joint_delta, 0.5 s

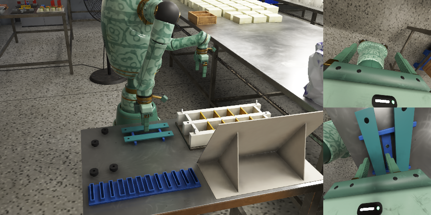R joints 8 105 -111 115 -59 -23 -27, -48 -527 830, 0 0 -100, 0 -100 0, 47. L joints 28 -6 -38 87 63 -138 93, 411 13 836, 0 0 -100, 0 -100 0, 110. Torso joints 378. Base. Camera -263 -1676 1545, 22 86 -47, 97 -24 1

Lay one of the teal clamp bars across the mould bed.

R502493501493501502504453 B500500500
